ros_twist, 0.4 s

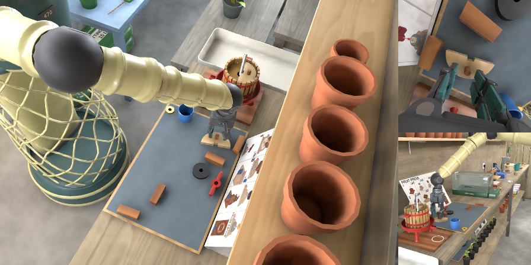R 768 115 52, -6 12 -99, -93 -37 1, 38. Base. Camera 962 -488 1010, -22 49 -84, 86 51 8

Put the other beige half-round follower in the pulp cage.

twist: {linear: {x: 0.000, y: 0.000, z: 0.000}, angular: {x: 0.00, y: 0.00, z: 0.00}}
gripper: {position: 0.000}
cmd_vel: {linear: {x: 0.000, y: 0.000}, angular: {z: 0.000}}
